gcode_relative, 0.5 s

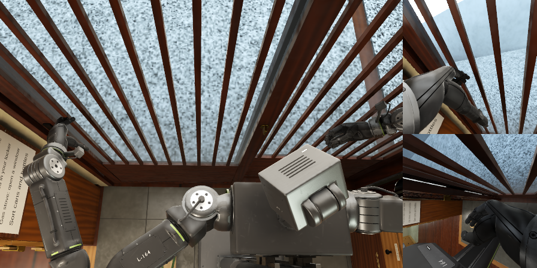R 292 -187 1076, -54 83 -13, 55 23 -80, 18, tips 13 26 103, 18 55 105, 3 58 105, -10 59 102, -23 60 92. L 287 577 1118, 34 -27 -90, -85 -50 -17, 81, tips 13 10 103, 18 -89 104, 3 -90 105, -11 -90 102, -24 -88 86. Camera -33 212 1982, 35 0 -94, 1 -100 0

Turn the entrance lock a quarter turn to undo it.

T1 G91 G1 X-6.5 Y46.5 Z-41.0 A23.0 B27.2 C-5.2 S26.0
T1 M100 (thumb) -1.6 -11.2 3.1
T1 M100 (index) 0.0 7.3 1.7
T1 M100 (middle) 0.0 2.9 1.0
T2 G91 G1 X7.6 Y39.0 Z-46.3 A-9.0 B-7.8 C14.2 S80.6
